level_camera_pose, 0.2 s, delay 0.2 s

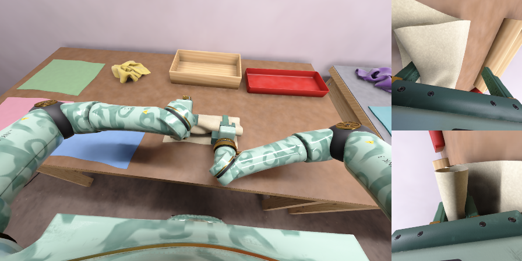R 110 436 319, 14 27 95, -3 96 -27, 24. L -30 420 329, 8 75 65, 9 -66 75, 110. Base. Camera 479, 0 84 54, 100 0 0
R528609330514527595497596473024 L492605332508575565509434575110 B500500500

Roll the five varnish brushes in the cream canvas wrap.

R528609330514527595497596473022 L492609331505591542511458590110
